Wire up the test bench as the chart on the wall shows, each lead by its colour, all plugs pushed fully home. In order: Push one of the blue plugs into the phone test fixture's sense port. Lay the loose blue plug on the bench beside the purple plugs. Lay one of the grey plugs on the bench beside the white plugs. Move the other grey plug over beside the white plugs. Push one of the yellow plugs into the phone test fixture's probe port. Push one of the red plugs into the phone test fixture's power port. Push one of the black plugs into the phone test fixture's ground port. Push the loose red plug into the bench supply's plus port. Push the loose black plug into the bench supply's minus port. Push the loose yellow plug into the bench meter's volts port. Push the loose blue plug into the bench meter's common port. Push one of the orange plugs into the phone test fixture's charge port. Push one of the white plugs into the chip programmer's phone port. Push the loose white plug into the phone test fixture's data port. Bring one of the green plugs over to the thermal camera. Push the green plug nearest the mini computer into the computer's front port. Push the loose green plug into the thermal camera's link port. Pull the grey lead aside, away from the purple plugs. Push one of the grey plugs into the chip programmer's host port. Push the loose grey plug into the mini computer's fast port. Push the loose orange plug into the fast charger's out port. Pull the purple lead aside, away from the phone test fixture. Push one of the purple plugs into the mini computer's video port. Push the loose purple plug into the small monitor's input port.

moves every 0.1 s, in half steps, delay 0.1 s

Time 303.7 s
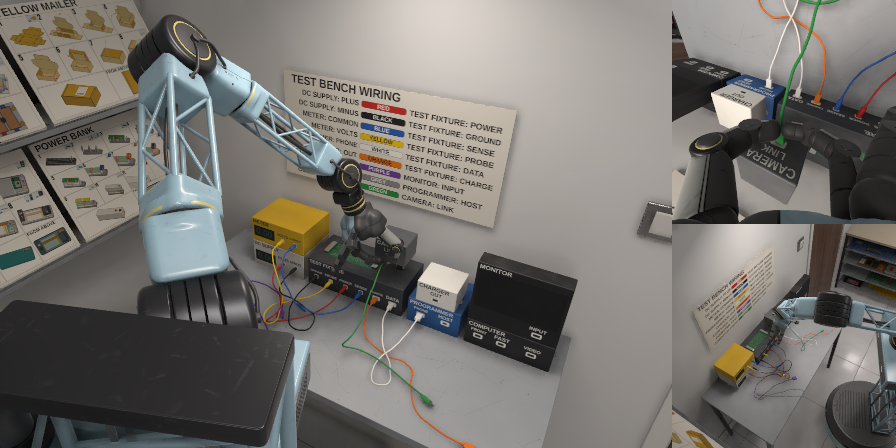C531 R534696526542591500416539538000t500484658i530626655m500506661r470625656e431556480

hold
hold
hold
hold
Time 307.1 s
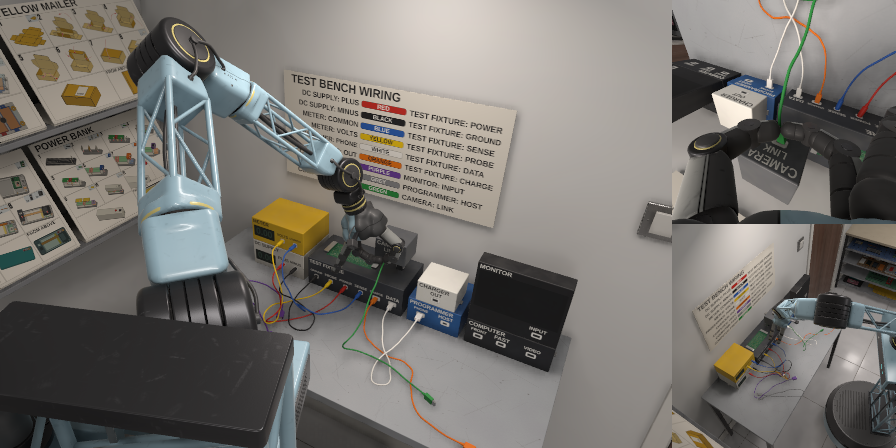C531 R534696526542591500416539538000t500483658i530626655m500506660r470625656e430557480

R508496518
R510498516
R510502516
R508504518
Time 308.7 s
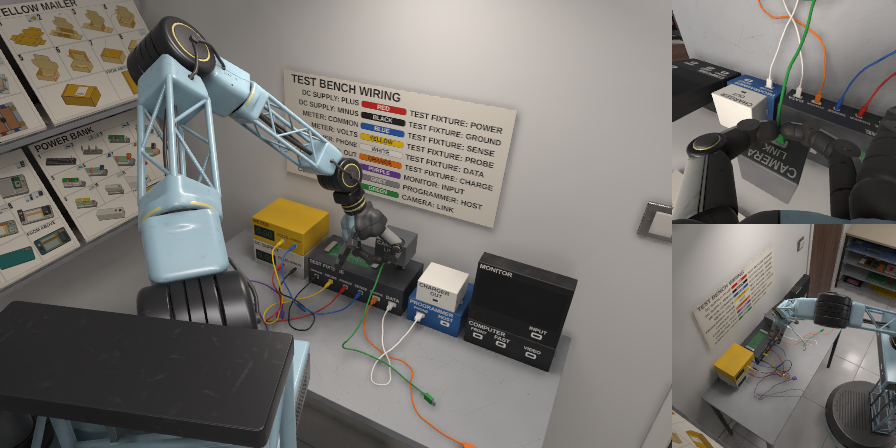C531 R534696526542591500416539538000t500483658i530626655m500505660r470625656e431556480

R498500500
R500500500
hold
hold
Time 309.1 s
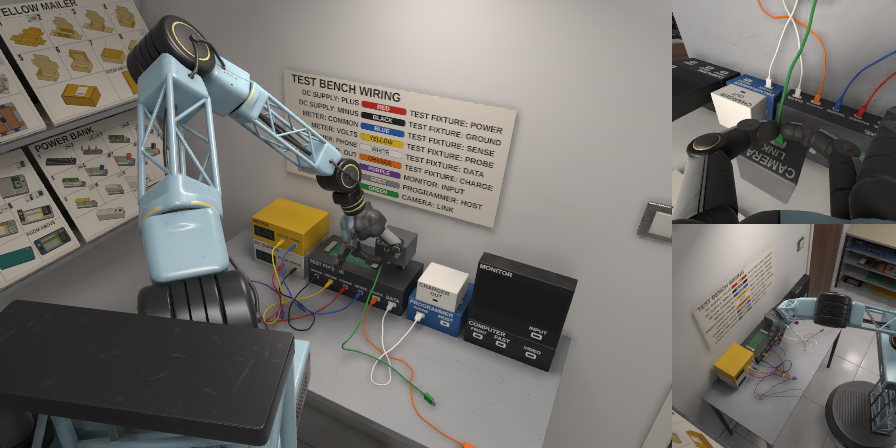C531 R534696526542591500416539538000t500483658i530626655m500505660r470625656e431556480

hold
hold
Rt500501499i500501499m500497498
Rt500500499i500501500m500499500
Rt500499500m500501500
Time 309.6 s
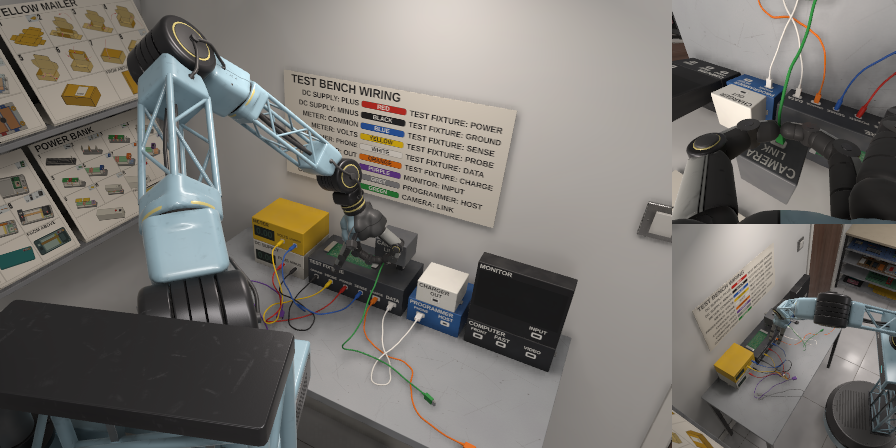C531 R534696526542591500416539538000t500482658i530627655m500505660r470625656e431556480

hold
Rt500498501m500502500
Rt500496500i500499501m500507500
Rt500493500m500512500r500500501
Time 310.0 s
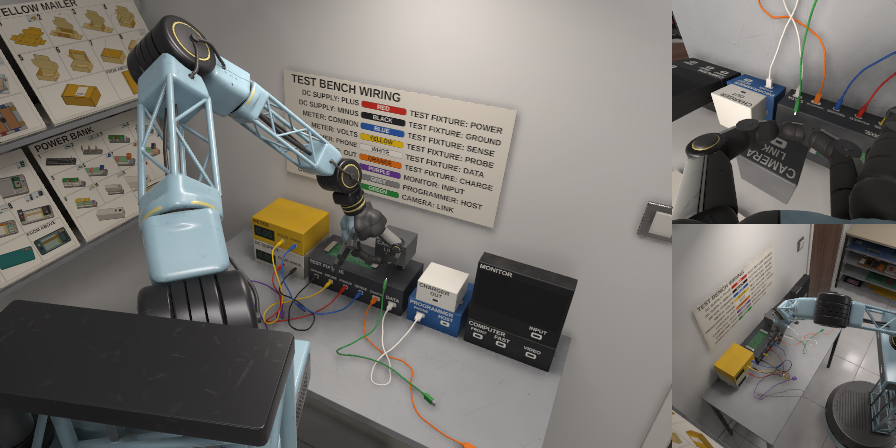C531 R534696526542591500416539538004t500481658i530627655m500508660r470625656e431556480

Rt500495500
Rt500498500i500499501
Rt500501500i500499501
Rt500502500
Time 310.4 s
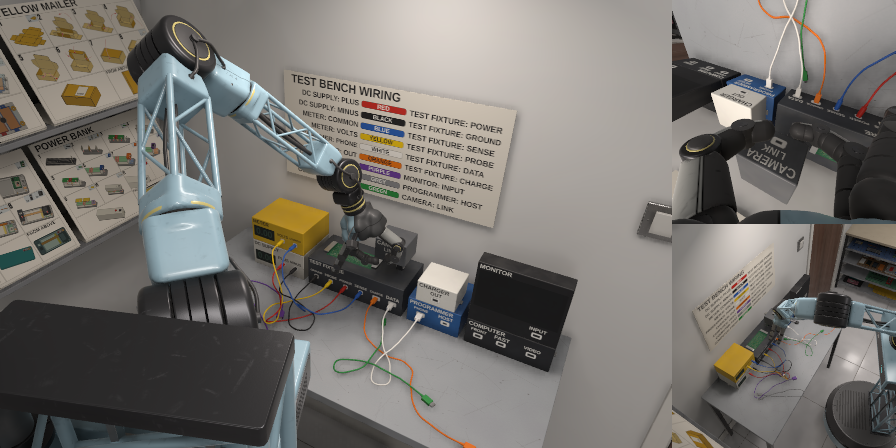C531 R534696526542591500416539538018t500477658i530625657m500518660r470624658e431556480

Rt500503500
hold
hold
hold
R502504502
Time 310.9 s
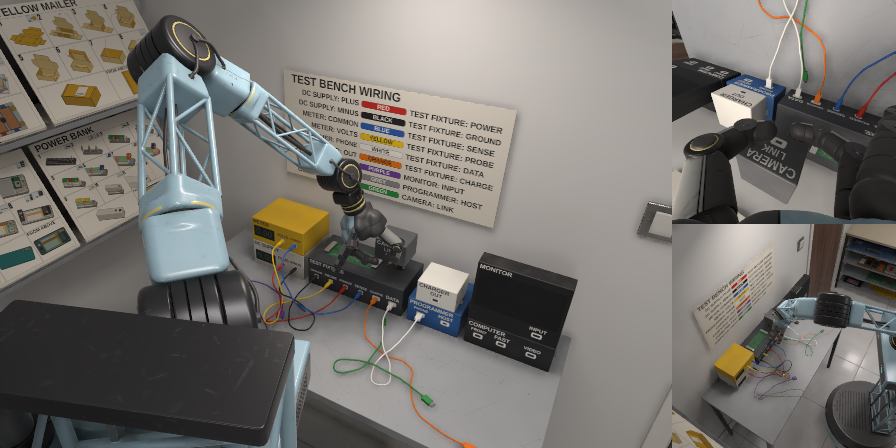C531 R534696526542591500416539538015t500480658i530625657m500518660r470624658e431556480

R502506502
R504508502
R502506502
hold
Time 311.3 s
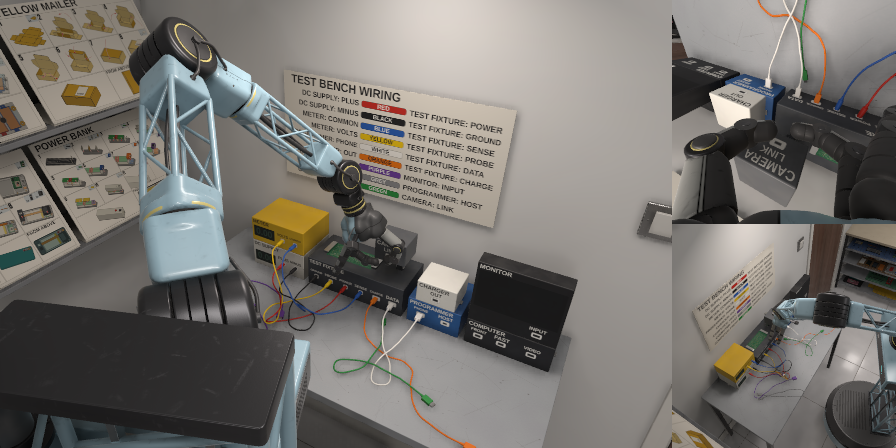C531 R534697526542591500416539538015t500480658i530625657m500518660r470624658e431557481

hold
hold
Rt500503500m500496500r500501499
Rt500504500m500495500
Rt500504500m500495500
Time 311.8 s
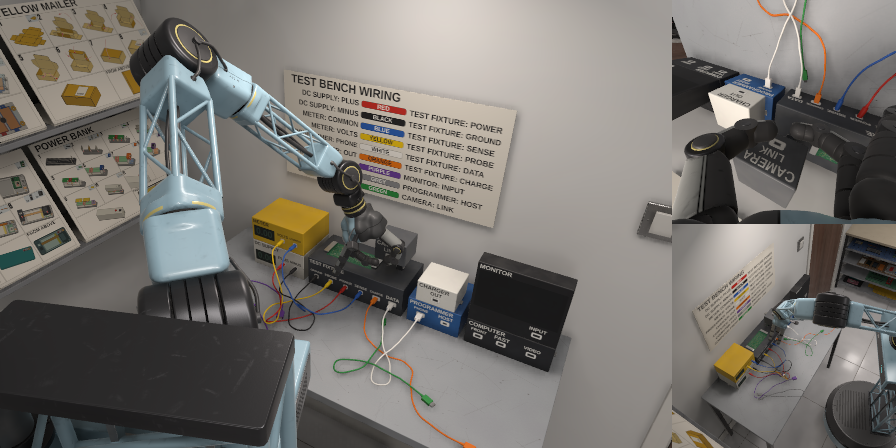C531 R534698526542591500416539538011t500481658i530625657m500516660r470623658e431558481

Rt500504500m500495500
Rt500504500m500495500
Rm500495500
Rt500504500m500495500
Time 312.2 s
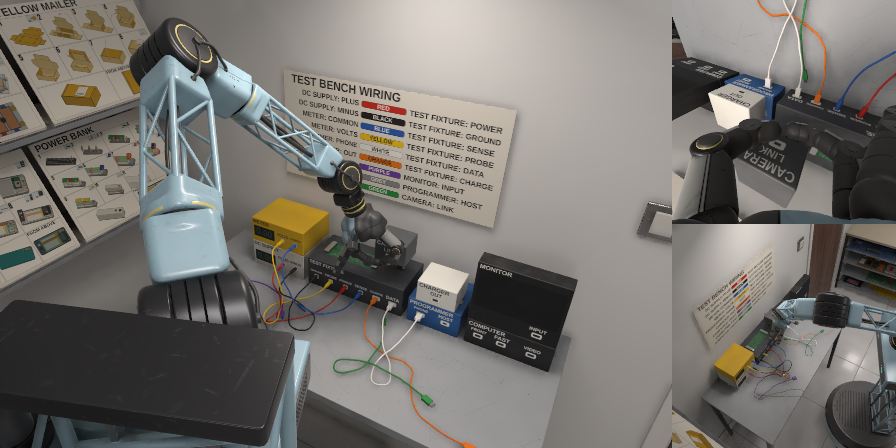C531 R534698526542591500416539538001t500486658i530625657m500510660r470623659e431558481

Rt500504500
Rt500504500
Rt500500499m500498499
Rt500501498i500497502m500495497r500499501
Ri500495504r500497502
Rt500502499i500495505m500496498r500496503
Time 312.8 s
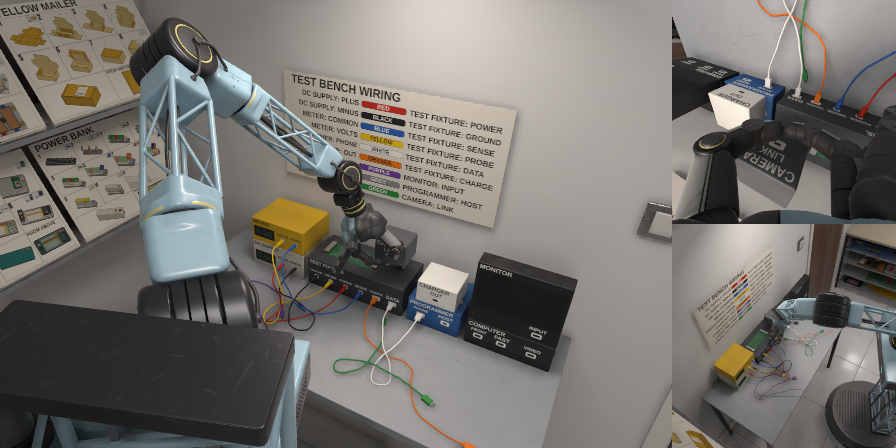C531 R534697526542591500416539538000t500487658i530622659m500507660r470622660e431558481

Ri500492506r500496503
Ri500492506r500493505
Ri500493505r500493505
Ri500495503r500494505
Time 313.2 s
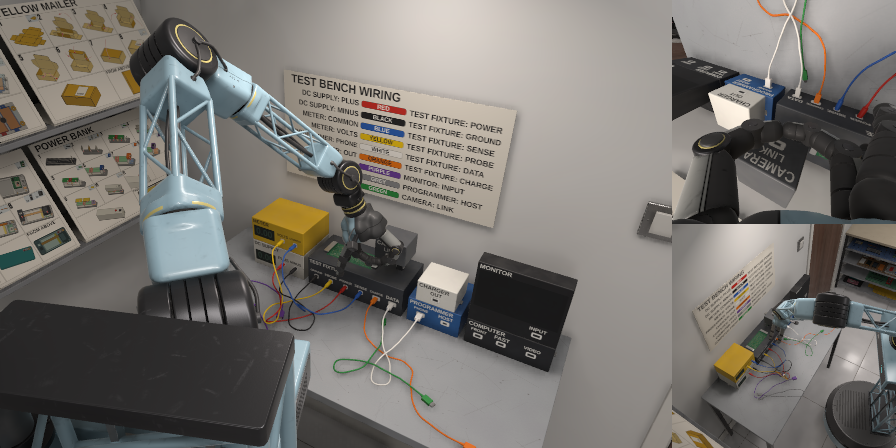C531 R534697526542591500416539538000t500487658i530614665m500507660r470616664e431558481

Rt500501499i500497502m500497498r500496503
hold
Rr500500499
Rr500500499
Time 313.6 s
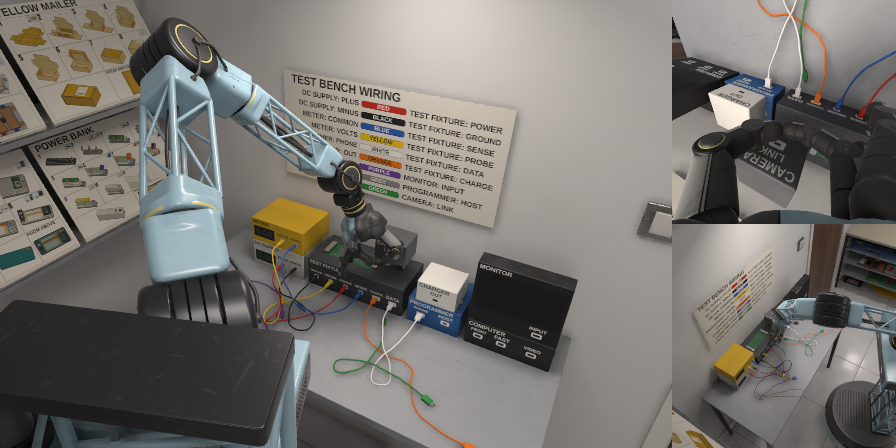C531 R534698526542591500416539538000t500487658i530611667m500507660r470610668e431558481

Rr500500499
Rm500498498r500500501
hold
hold
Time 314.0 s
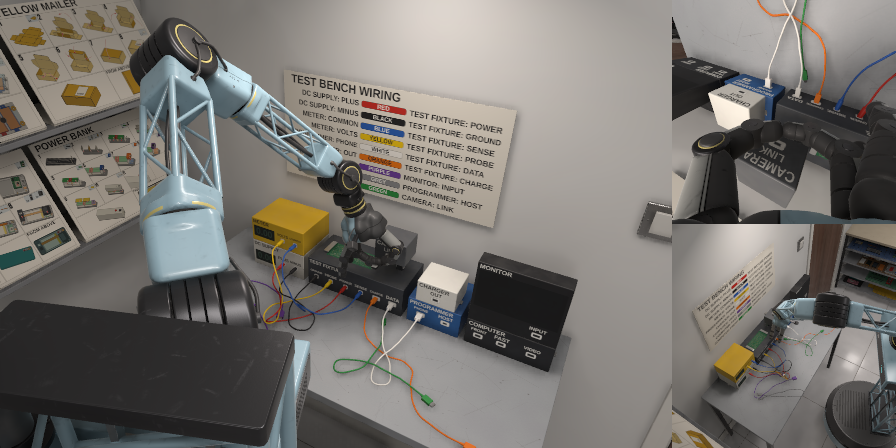C531 R534698526542591500416539538000t500487657i530611667m500507660r470612667e431558481

Ri500511491r500509493
Rm500497499r500508494
Ri500511492r500507494
Ri500505497r500506494
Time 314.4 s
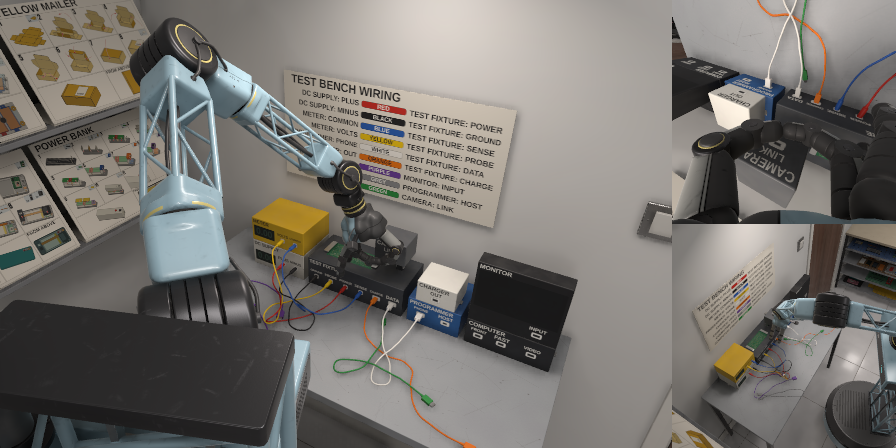C531 R534697526542591500416539538000t500487657i530620660m500507660r470619662e431558481

Rt500502500i500503497
Ri500503497r500505496
Ri500504496
Rt500502499i500504496
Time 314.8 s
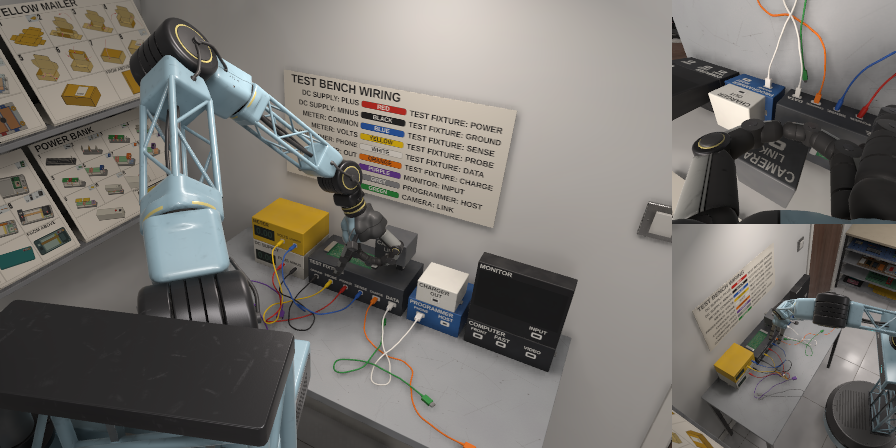C531 R534697526542591500416539538000t500487658i530622659m500507660r470619662e431558481

Ri500504496m500496498r500504496
Ri500504496r500504496
Ri500504496r500504496
Ri500504496r500504496
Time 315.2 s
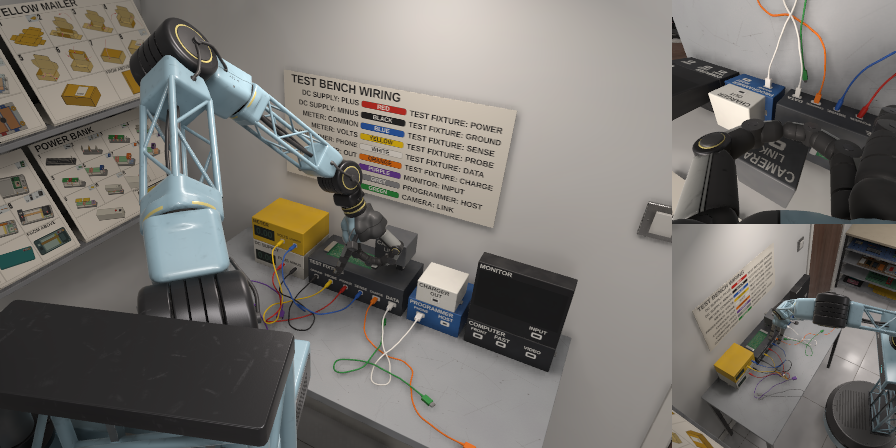C531 R534697526542591500416539538000t500488658i530624657m500507660r470622660e431558481

R502500500i500504496
R504500502r500504496
R506500504i500504496
R506500506i500504496
R506498508
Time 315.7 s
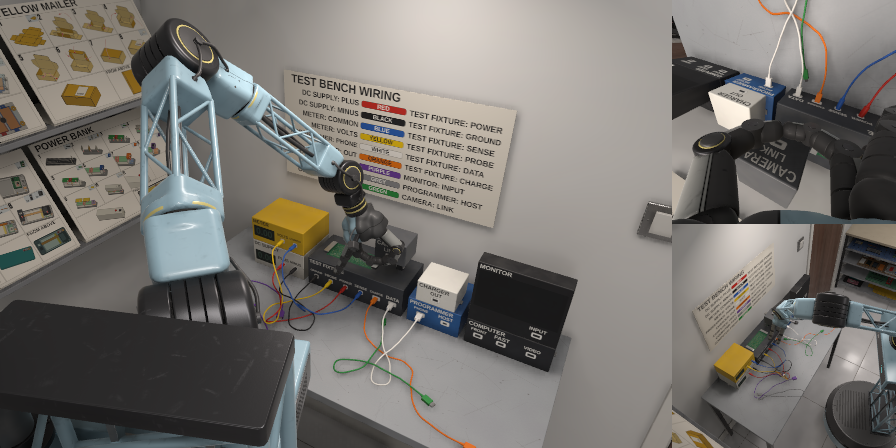C531 R535698527542591500416539538000t500488658i530626656m500507660r470622660e432558481

R506496508
R504496508
R502496504
Ri500502498
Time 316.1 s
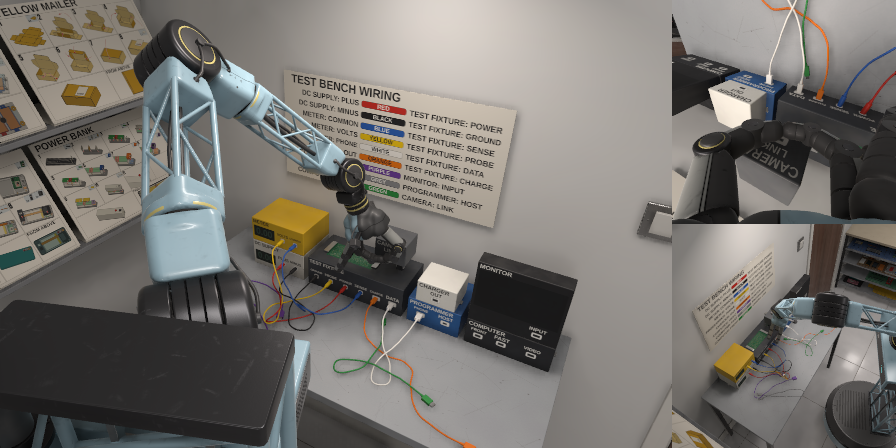C531 R536697529542591500416539538000t500488658i530626655m500507660r470622660e432558481

hold
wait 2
R500502498
hold
R500502498
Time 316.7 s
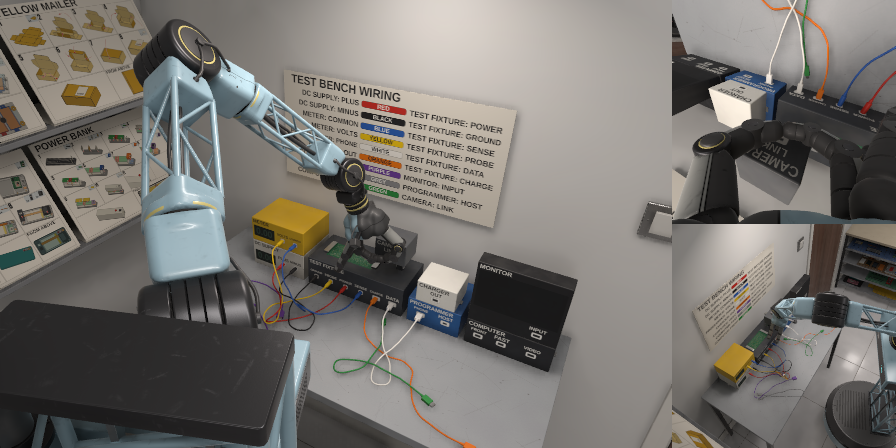C531 R536697528542591500416539538000t500488658i530627655m500507660r470622660e432558481

hold
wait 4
R498500496
R494500492
R492498488498502500500e486502498
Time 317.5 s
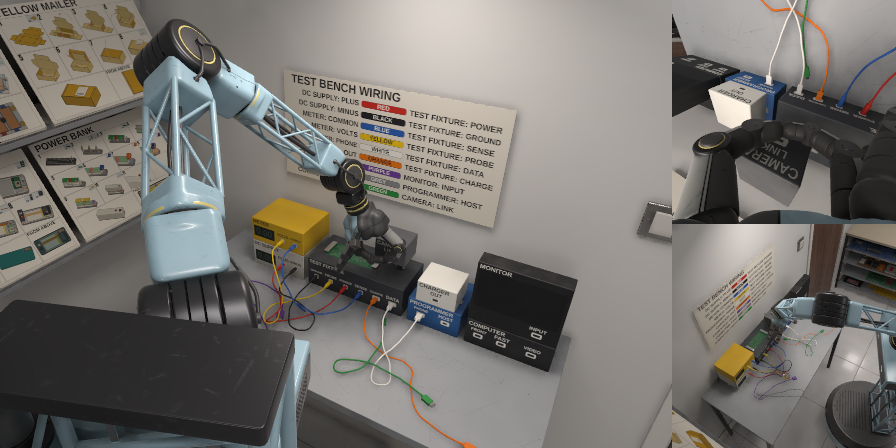C531 R535697527542591500416539538000t500488658i530627655m500507660r470622660e432558481

R490498484496502502500e484506500
R488500482492504504500e488510502
R487502480488506506500e490510502
R487502480486506506500e492518506
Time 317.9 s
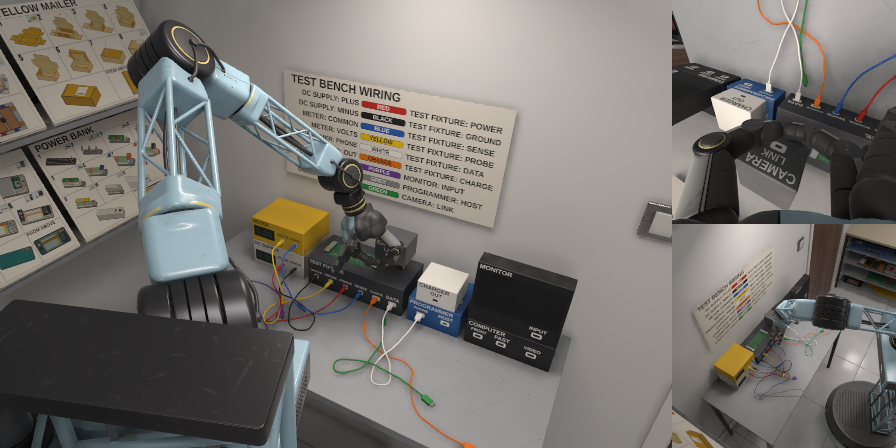C531 R533697524540592495416539538000t500488658i530627655m500507660r470622660e430559481

R489502480486506508500e492516506
R490500482488506506500e496514506
R492500484490504504500e498510504
R494502492494502502500e498508502
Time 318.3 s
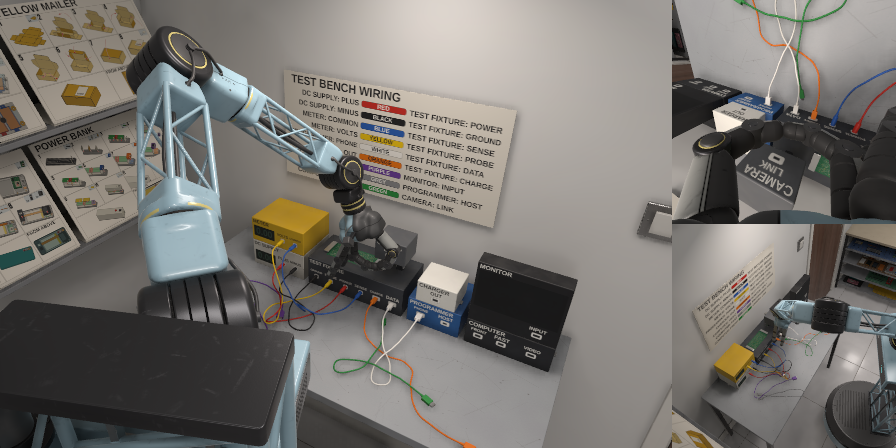C531 R530697519536592485416539538000t500488658i530627655m500507660r470622660e428561482

hold
hold
R502498500
hold
hold
